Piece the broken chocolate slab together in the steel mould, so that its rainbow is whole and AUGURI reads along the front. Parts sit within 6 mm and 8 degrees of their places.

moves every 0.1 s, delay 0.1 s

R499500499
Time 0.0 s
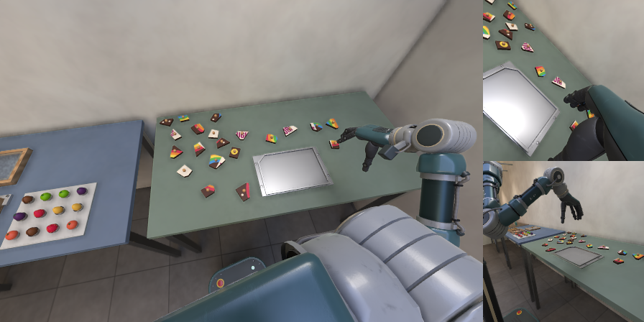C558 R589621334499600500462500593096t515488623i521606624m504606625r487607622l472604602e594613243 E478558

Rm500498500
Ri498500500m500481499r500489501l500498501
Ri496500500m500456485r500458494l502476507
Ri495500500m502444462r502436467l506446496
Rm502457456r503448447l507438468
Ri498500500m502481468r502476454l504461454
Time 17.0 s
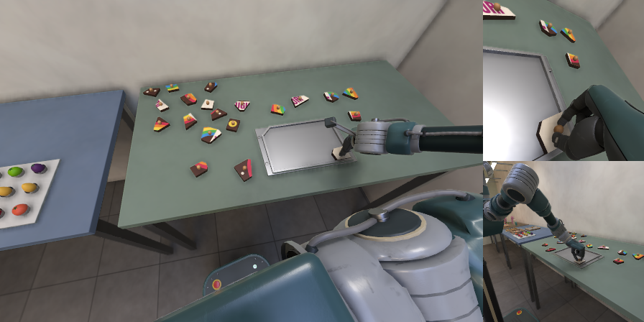C558 R590633344500600502558498581003t516534624i516559625m506545565r490542558l479541552e617532274 E478558

Rt501504499i500496499
R499498499t500501500i500499500
Rt500499500i500501500
R500497499t500498500i500501500
R500494499t500498500i500502500
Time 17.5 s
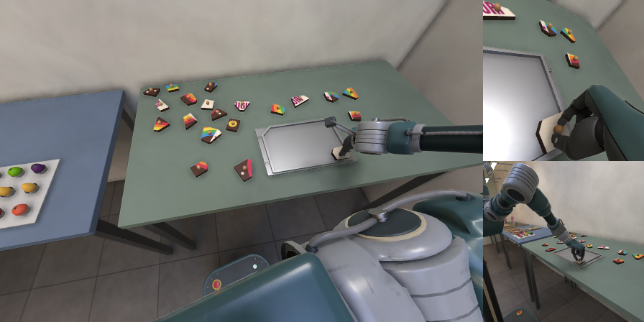C558 R590632344500600502558498582005t516533624i516560626m506545565r490542558l479541552e617531274 E478558

R500490500t500497500i500503500
R502485505t499495500i499506500m500499503r500500502l500499502
R507483512499501500500i499506500m500498504r500499504
R517486529m500500503l500499505
R526492544t500498500m500498504
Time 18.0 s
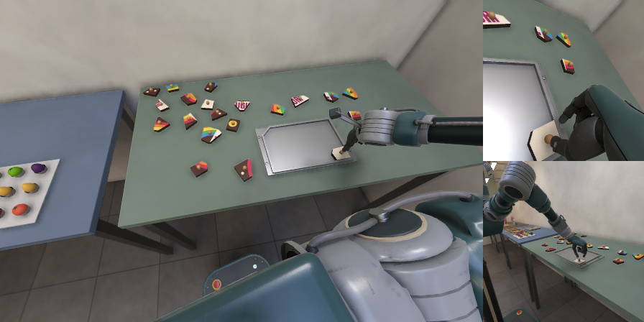C558 R592626348500600501559499581012t515528624i515566625m506543568r490541560l478540554e617529272 E478558

R533497556500501500500m500499504r500500502l501499504
R536499559500502500500m500499504r500500502
R536499560r500500502
R535499558500501500500m500501502r500500502l500500501
R531503552500501500500r500500502l500500501
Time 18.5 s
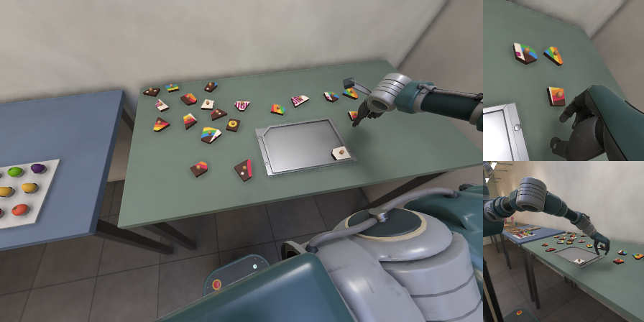C558 R609625377499600500560500580014t515526624i515568626m506542572r490541564l479539559e616541281 E478558

R526508543500501500500
R517512528m500501501
R509512515r500500501
R503508505
hold
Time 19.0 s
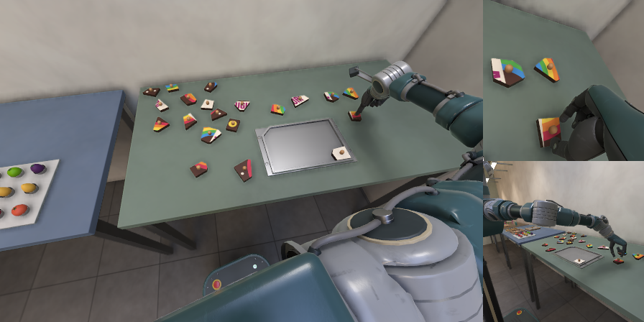C558 R618630393499600500561501579014t515526624i515568626m506544574r490541566l479539560e611558292 E478558

R500499499
hold
hold
R499503500
R500507500t500502500i500497500
R500509500t500504500i500495500
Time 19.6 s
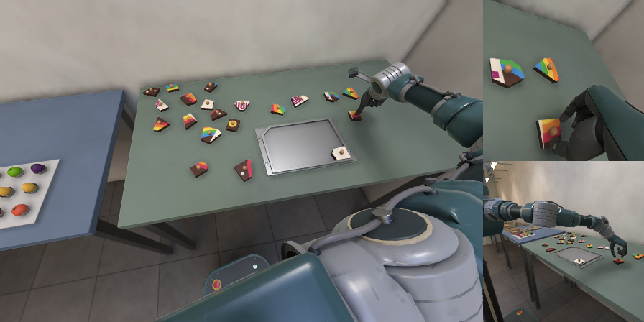C558 R619631394499600500561500579014t515526624i515568626m506544574r490541566l479539560e611559293 E478558

R499509499t500504500i500494500
R499506499t500504500i500494500
R499503498500501499500t500504500i501494500
Ri501494500
R499500498500500500500t500504500
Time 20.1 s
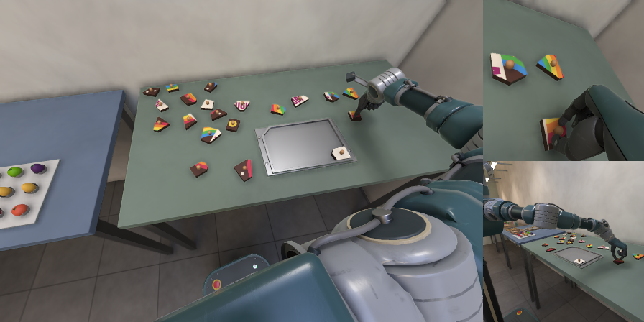C558 R619635394499600500561500579005t515531624i516560626m506544574r490541566l479539560e610561294 E478558

Rt500501500i500497499
Rt500506498i501493497m500500498r500500498l500500498
Rt500507498i501492497m500500497r500500497l501500497
Rt500508498i501492498m500500497
Rt501508498m500500497r500500497l501501497
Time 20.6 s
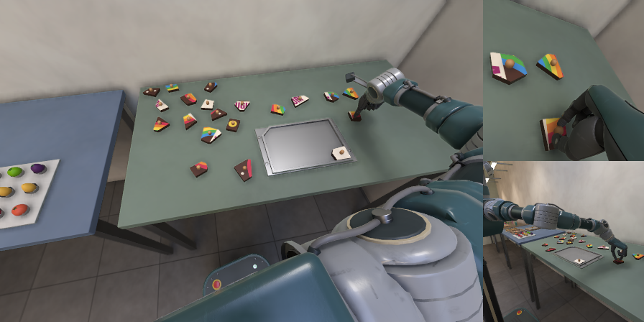C558 R619635394499600500561500579003t515532624i516557625m506544572r490540564l479539557e610562294 E478558

Rm500500497r500500497
Rm500500497l500500498
R499499498m500500497r500500497l500500498
hold
Rm500500497r500501498l500501498
hold
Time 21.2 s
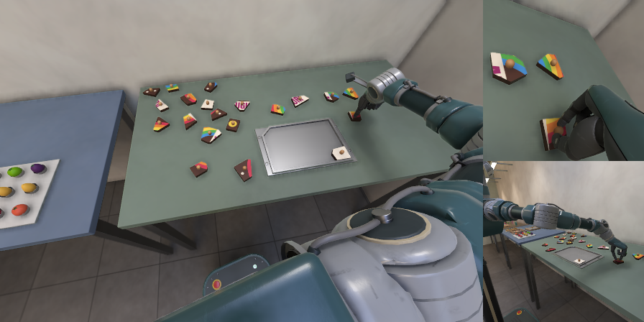C558 R619635394499600500561500579003t515533624i516557626m506544567r490541559l479540553e610561294 E478558

hold
R499490498500498500500m500500499r500501499l500501499
R498481497500494500500
R494472495500484500500
R489471491500473500500
R485477488501464500500
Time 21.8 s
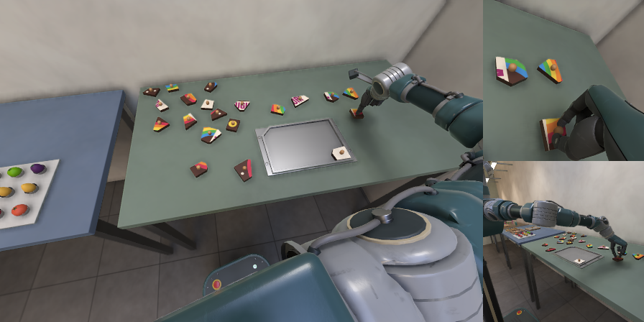C558 R618629393499600500553501585003t515533624i516557626m507544565r490542558l478541552e612557291 E478558

R482487484501461500500
R480495481501461501500
R479498479500462501500
R478499476501462501500
R475499472501461501500
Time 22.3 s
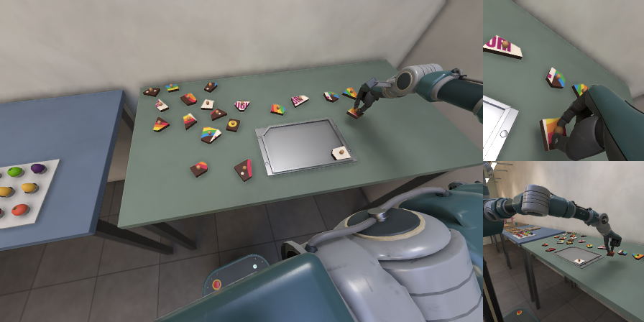C558 R610623387499600500498500600003t515533624i516557626m507544565r490542558l478541552e616545284 E478558

R473499468500460501500
R471499465500461501500
R470500462500462501500
R469501461500463501500
R472505464500467501500
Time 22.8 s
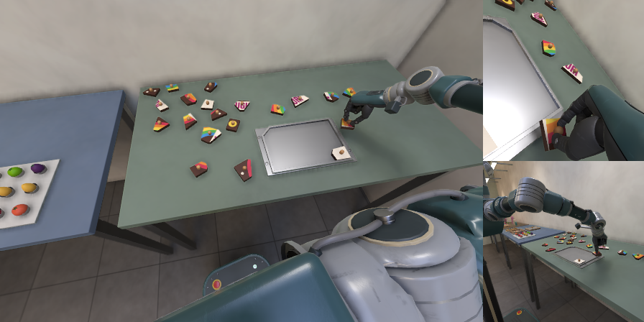C558 R598623372499600500437499577003t515533624i516557626m507544565r490542558l478541552e617541279 E478558

R476510468499474501500
R483514478499482501500
R490515487499490500500
R496511494
R498504497500499500500
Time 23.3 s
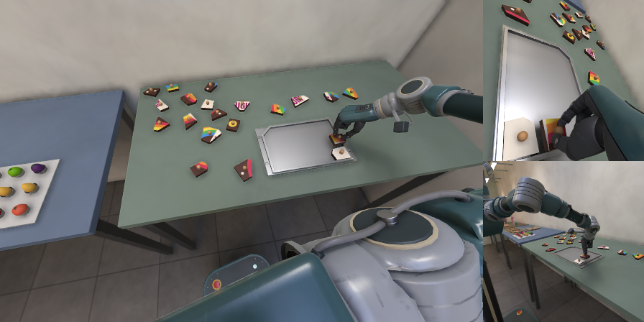C558 R587628357498600499409499540003t515533624i516557626m507544565r490542558l478541552e617541279 E478558

hold
R499499499
hold
R500499499500500501500
R499499499501499502500
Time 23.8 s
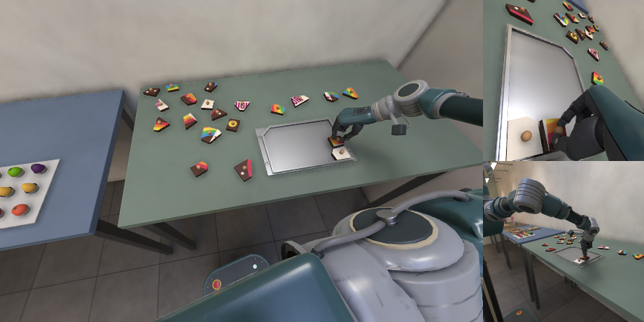C558 R587630356498600499408498540003t515533624i516557626m507544565r490542558l478541552e617542279 E478558

R499499500501499503500
R499502500
R500504499
R499505498
R500505498
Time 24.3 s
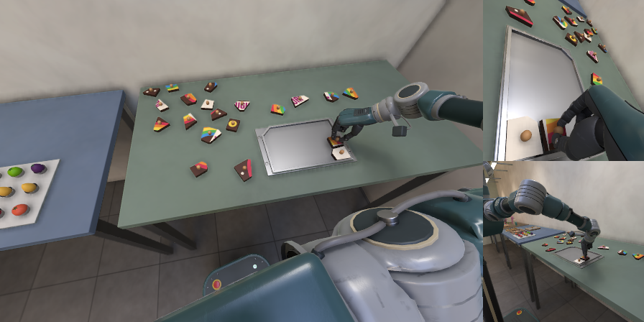C558 R587631357495600500408495539003t515533624i516557626m507544565r490542558l478541552e617543280 E478558

R500504498
R501503497
R502502497
R502501497
hold
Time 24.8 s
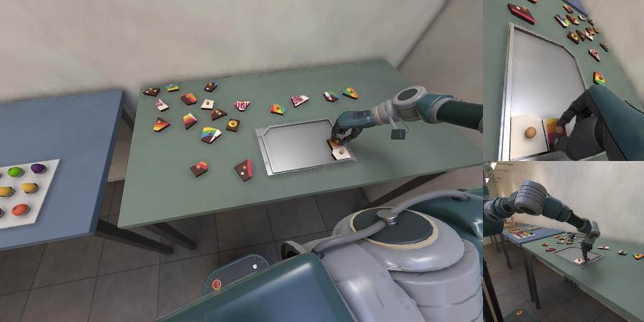C558 R587633356495600500408495539003t515533624i516557626m507544565r490542558l478541552e617543280 E478558

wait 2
Rt501505499i501495499
R499498499t500501500i500499500
Rt500499500i500501500
R499497499t500498500i500501500
R499494499t500498500i500502500
R499490498t500497500i499503500
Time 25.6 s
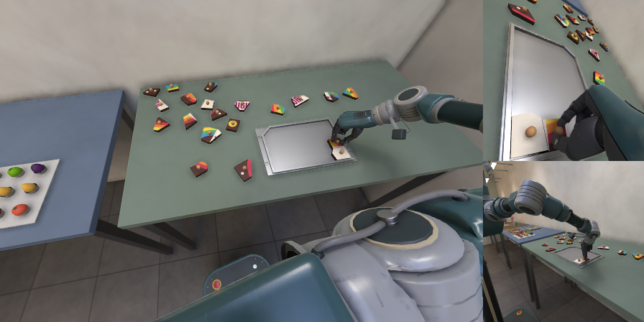C558 R588632356495600500408495539005t515531625i516559626m507544565r490542558l478541552e617543280 E478558

R495485497501498500500t500493500i499509499m500500502r500500502l500500502
R488483496501496500500t500495500m500498504l500500503
R471485493500490500500t500498500m500497505r500499506l500499503
R455490490500484499500i500502500m500498504l501498505
R442495488500479499500m500500502r500499505
